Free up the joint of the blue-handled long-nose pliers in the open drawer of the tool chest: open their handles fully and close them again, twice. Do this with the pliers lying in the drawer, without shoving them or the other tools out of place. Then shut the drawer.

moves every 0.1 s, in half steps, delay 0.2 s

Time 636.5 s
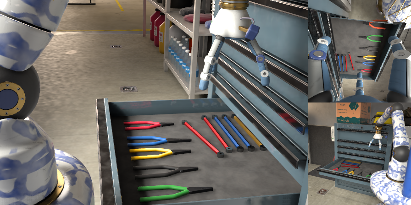C521 R546560451500600500403500526142t500418647i571541647m429541647e487471401

hold
R498500501t500505500i496498500m504498500
R496504505
R493508511500498500500t500504500i496498500m504498500
R490510515t500503500i497498500m503498500
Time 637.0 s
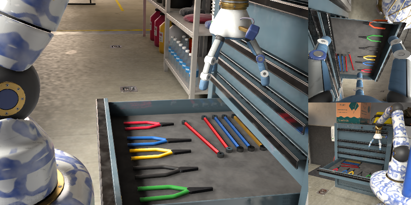C521 R546560451500600500403500526142t500419647i570540647m430540647e487471401

R484516521500496500500t500503500i497498500m503498500
R477522529500496500500t500503500i497498500m503498500
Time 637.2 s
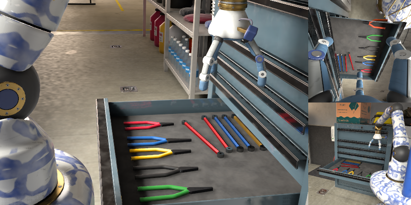C521 R545561452500600500403500526138t500423647i566539647m433539647e487471402

R472530539500496500500t500503500i497498500m503498500
R469536546500494500500t500503500i497498500m503498500
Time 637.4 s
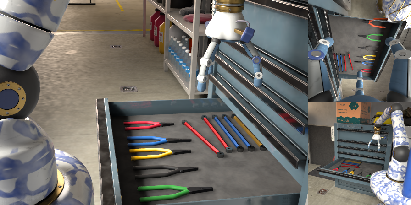C521 R543562454500600500403500524133t500425647i564537647m436537647e487471403

R464542553500492500500t500503500i497498500m503498500
R458546559500492500500t500503500i497498500m503498500
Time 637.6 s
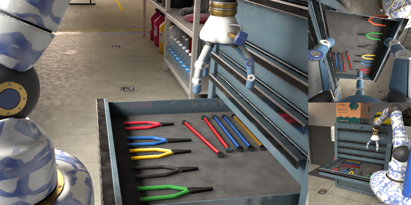C521 R541565457500600500403500523130t500427647i563536647m437536647e487472405

R457548562502492499500t500503500i497498500m503498500
R455548563502492499500t500503500i497498500m503498500
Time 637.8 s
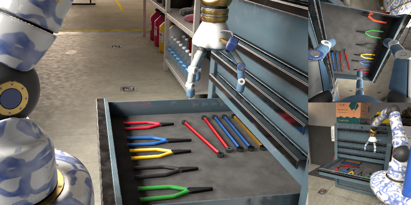C521 R538569462500600500402500521125t500429647i561535647m439535647e488474408

R454548561500490500500t500503500i497498500m503498500
R455548563500490500500t500503500i497498500m503498500
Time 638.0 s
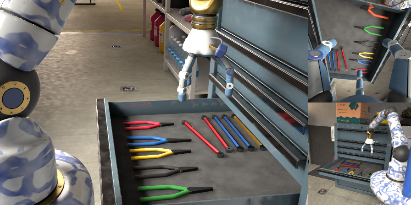C521 R533574468500600499402500518121t500431647i559534647m441534647e488476412

R455548563501492502500t500503500i497498500m503498500
R455548563503492501500t500503500i497498500m503498500
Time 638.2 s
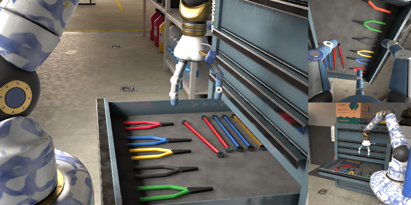C521 R527580477500600499401500514116t500433647i557533647m443533647e489479417

R455548563502492499500t500503500i497498500m503498500
R455548563502492499500t500503500i496498500m504498500
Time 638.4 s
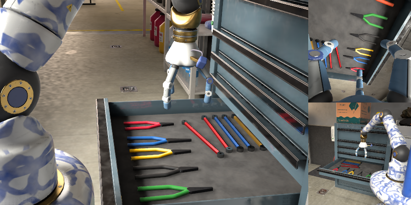C521 R523585483500600499401500511112t500435647i555532647m445532647e489483422

R454550561500492500500t500503500
R454548561500490500500t500503500i496498500m504498500
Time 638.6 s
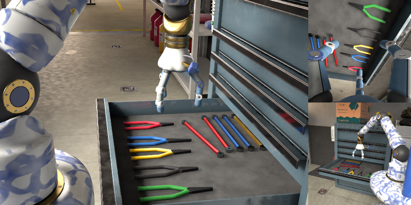C521 R518591490500600500400500508108t500437647i554530647m446530647e488486427

R455548563502490499500t500503500i496498500m504498500
R457548562502492499500t500503500
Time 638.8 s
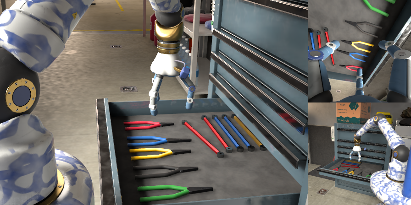C521 R514595495500600500400500505105t500438647i552530647m448530647e488491433

R457548562502492499500t500503500i496498500m504498500
R456548560503492501500t500504500i496498500m504498500
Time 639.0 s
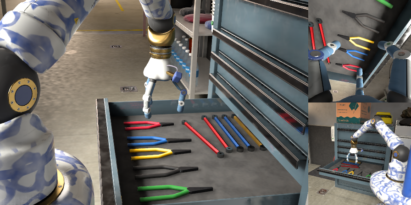C521 R509600502500600499400500502101t500440647i550529647m450529647e486496438

R457546557501492502500t500504500i496498500m504498500
R462542554500492500500t500504500i496498500m504498500
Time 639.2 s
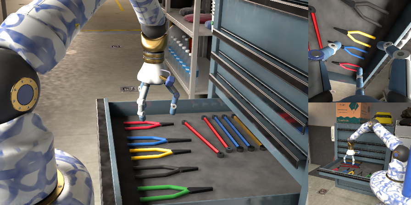C521 R505605508500600499400500499097t500442647i548528647m452528647e485503443

R465538548502494499500t500503500i496498500m504498500
R472532539502496499500t500503500i496498500m504498500
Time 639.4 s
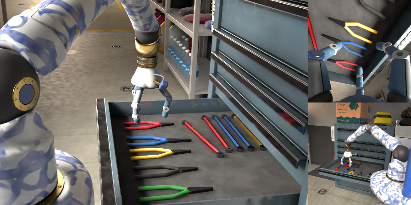C521 R500610515500600500400500496092t500444647i546526647m454526647e483509447

R478524531502496499500t500503500i496497500m504498500
R483518523t500504500i496497500m504497500
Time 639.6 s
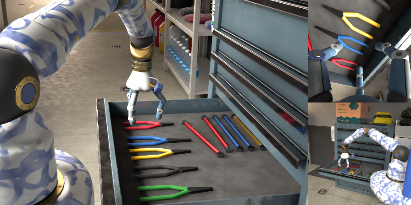C521 R496615520500600499400500493087t500447647i544525647m456525647e481516451

R488512516503498501500t500505500i496497500m504497500
R493508511t500505500i495498500m505497500
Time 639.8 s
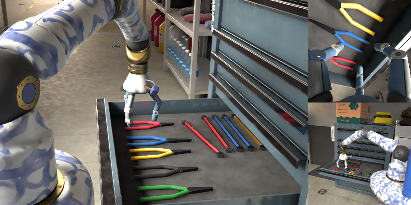C521 R493618525500600499400500491081t500449647i541524647m459524647e479521453

R497504506500498500500t500505500i495498500m505498500
Rt500505500i495497500m505498500
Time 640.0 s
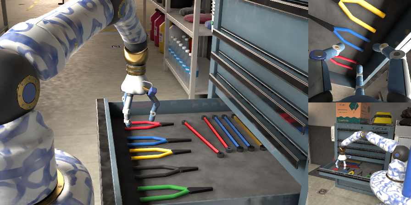C521 R491620527500600500400500490076t500451647i538522647m461522647e478523454

Rt500505500i495497500m505497500
Rt500505500i495497500m505497500
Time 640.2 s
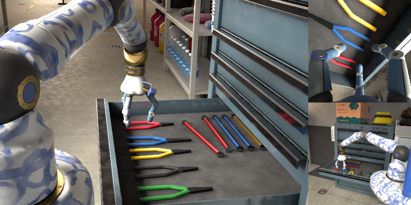C521 R491620528500600500401500490069t500455647i536521647m464521647e478524455

Rt500506500i495497500m505497500
Rt500506500i495497500m505497500
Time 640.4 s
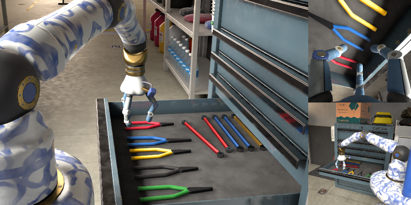C521 R491620528500600500401500489065t500457647i534520647m466520647e478524455

Rt500506500i495497500m505497500
Rt500506500i495497500m505497500
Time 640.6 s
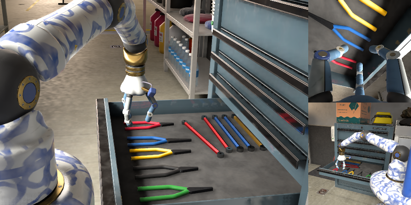C521 R491620528500600500401500489058t500460647i531518647m469518647e478524455

Rt500506500i495497500m505497500
Rt500506500i495497500m505497500
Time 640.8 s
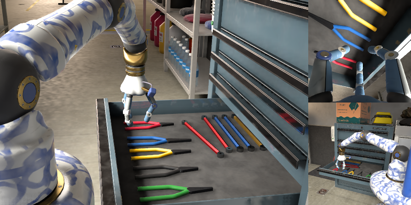C521 R491620528500600500401500489049t500465647i527516647m473516647e478524455

Rt500506500i495497500m505497500
Rt500506500i495497500m505497500
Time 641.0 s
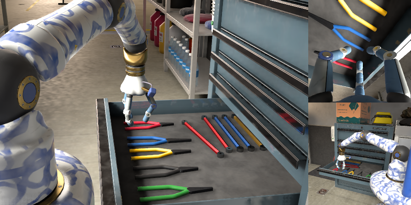C521 R491620528500600500401500489042t500469647i524514647m476514647e478524455

Rt500506500i495497500m505497500
R500502500t500506500i495497500m505497500
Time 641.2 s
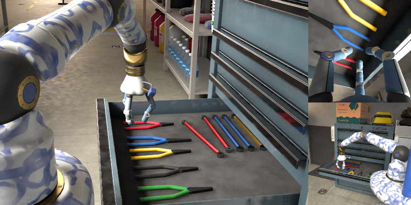C521 R491620528500600500401500489035t500472647i521512647m479513647e478524455

R500506500t500506500i495497500m505497500
R501512497t500506500i495497500m505497500
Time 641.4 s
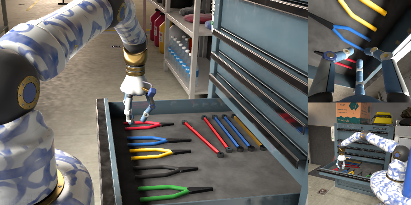C521 R491620528500600500401500489028t500476647i518511647m481511647e478524455

R501522495t500506499i494497499m505497499
R503528494t500506499i494497499m506497499
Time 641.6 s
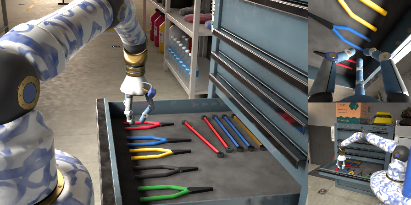C521 R491621528500600500401500489023t500479647i516509647m484510647e478525455

R504530495t500505500i495497500m505497500
R504532495t500504500i496497500m504497500
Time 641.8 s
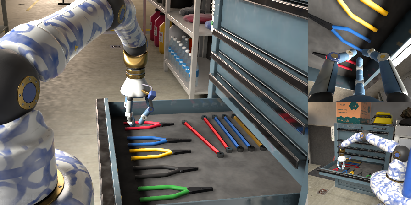C521 R491623527500600500401500489015t500484647i513507647m487508647e478526455

R503532494t500504500i496497500m504497500
R502526496t500505500i495497500m505497500
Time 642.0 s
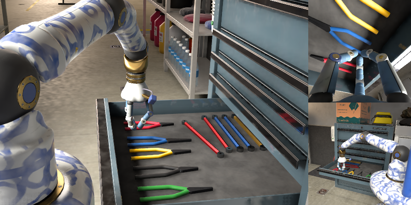C521 R492627527500600500401500489007t500487646i509506647m490506647e478527455

R501518497t500505500
R501512497t500505500
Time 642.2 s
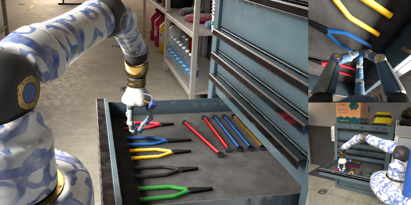C521 R492630526500600500401500489003t500489646i507504647m492504647e479529456

Rt500503499i494497497m506497497
Rt500505497i492496495m508496495
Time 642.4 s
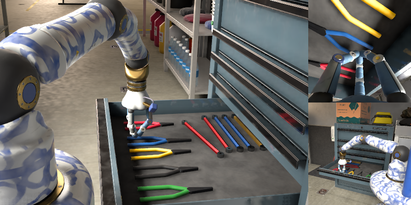C521 R492632526500600500401500489000t500491647i507503648m493504648e479531456

Ri493496496m507496496
Ri493496496m507496496
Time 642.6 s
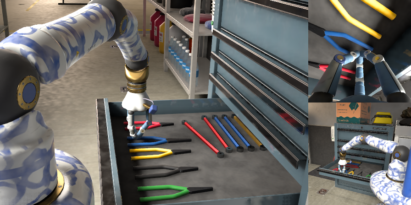C521 R492633525500600500401500489000t500492648i507504649m493504648e479531456

R500504500t500505498
R500514500
R500520500
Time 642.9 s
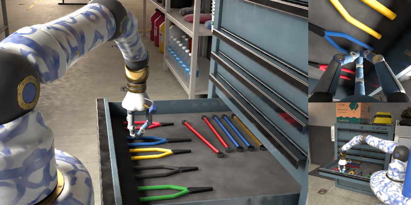C521 R492633525500600500401500489000t500492647i506503648m494503648e479531456

R500518500
R501514502i494496496
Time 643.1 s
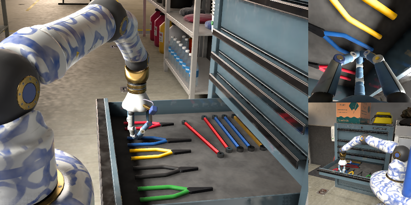C521 R492634525500600500401500489000t500492647i506503648m494503648e479532456

R501508502
R501506502500502500500t500504498i495497497m505497497
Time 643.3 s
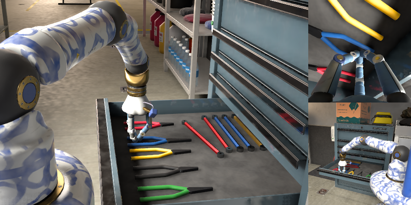C521 R492636525500600500401500489000t500492647i506503648m494503648e479534456

R504502502500504500500t500500499i499499498m501499498
R506500506500506500500t500498499i502501498m498501498
